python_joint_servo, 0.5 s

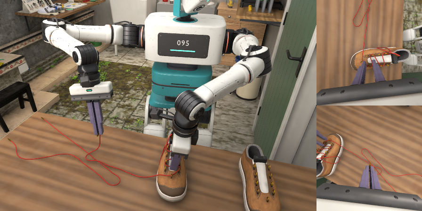R joints 110 61 -104 110 -85 76 42, 478 -258 154, 21 12 -97, 13 -99 -9, 5. L joints 99 3 -109 50 -59 84 133, 539 11 103, -18 -12 -98, -98 0 18, 24. Torso joints 318. Base. Camera 1118 31 695, -83 -11 -54, -14 99 1
right.servo_j([1.915, 1.057, -1.823, 1.927, -1.476, 1.329, 0.734])
right.gripper.move(0.005)
left.servo_j([1.720, 0.046, -1.899, 0.867, -1.034, 1.472, 2.328])
left.gripper.move(0.024)
torso.move(0.318)
base.move(0.000, 0.000, 0.000)

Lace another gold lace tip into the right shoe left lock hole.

right.servo_j([1.715, 0.746, -1.699, 1.600, -1.250, 1.239, -0.213])
right.gripper.move(0.007)
left.servo_j([1.720, 0.047, -1.899, 0.868, -1.034, 1.472, 2.328])
